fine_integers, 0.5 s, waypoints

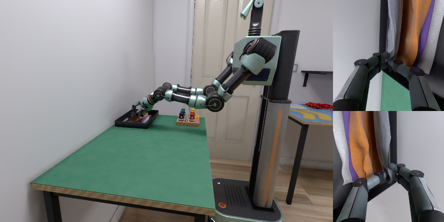R 758 -98 81, 75 27 -61, 62 3 78, 0, tips 0 -6 142, 12 7 145, -12 8 145. L 749 98 81, 77 -21 -61, -63 -3 -78, 0, tips 0 6 143, 12 -5 145, -12 -6 145. Base. Camera 350 1187 386, 17 -96 -24, -98 -18 2
75801,-9796,8137,16051,18907,10692,0,0,-555,14228,1151,686,14476,-1152,824,14481,74867,9849,8080,-16774,18040,-10282,0,0,603,14279,1151,-496,14471,-1152,-589,14476,0,0,0

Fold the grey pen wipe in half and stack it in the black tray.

74228,-9795,7473,16189,19079,10633,0,0,1102,13218,1151,-742,13789,-1151,-681,13766,73347,9789,7449,-16949,18146,-10291,0,0,-1135,13316,1151,1063,13682,-1151,875,13760,6,15,-2
